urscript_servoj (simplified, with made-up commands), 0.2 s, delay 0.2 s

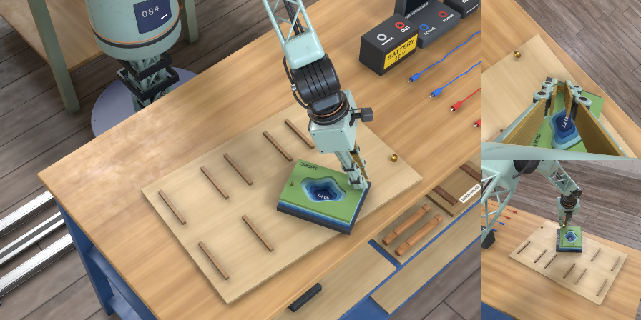R joints 5 55 83 28 30 -68, 1025 2 94, 26 22 -94, 64 -77 0, 15. Torso joints 153. Camera 1712 -822 1500, -51 36 -78, 62 78 -5
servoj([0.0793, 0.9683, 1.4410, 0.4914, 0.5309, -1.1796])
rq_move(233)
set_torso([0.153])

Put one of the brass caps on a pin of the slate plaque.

rq_move(211)
